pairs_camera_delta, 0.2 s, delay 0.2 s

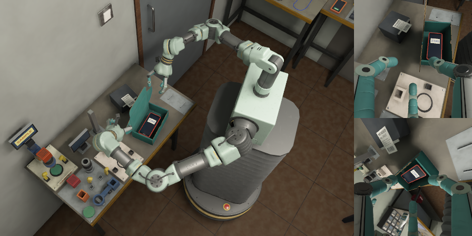R -104 -165 1741, -32 78 54, 94 29 14, 67, tips 0 -42 146, 35 21 146, -35 21 146. L -277 51 1615, 13 -21 97, 96 -20 -17, 67, tips 0 42 147, 36 -21 147, -36 -21 147. Base. Camera 1647, 5 -48 -88

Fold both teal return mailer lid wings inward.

R: position x=-54 y=-23 z=+20 rotation rx=-8.1 ry=-8.4 rz=-1.1 grip=+1 thumb thumb_x=+0 thumb_y=+0 thumb_z=+0 index index_x=+1 index_y=+0 index_z=+0 middle middle_x=+0 middle_y=+0 middle_z=+0 | L: position x=+4 y=-18 z=+18 rotation rx=-1.6 ry=+2.8 rz=-2.8 grip=+1 thumb thumb_x=+0 thumb_y=+0 thumb_z=+0 index index_x=+0 index_y=+0 index_z=+0 middle middle_x=+0 middle_y=+0 middle_z=+0 | base forward=+0 left=+0 turn_left=+0.0
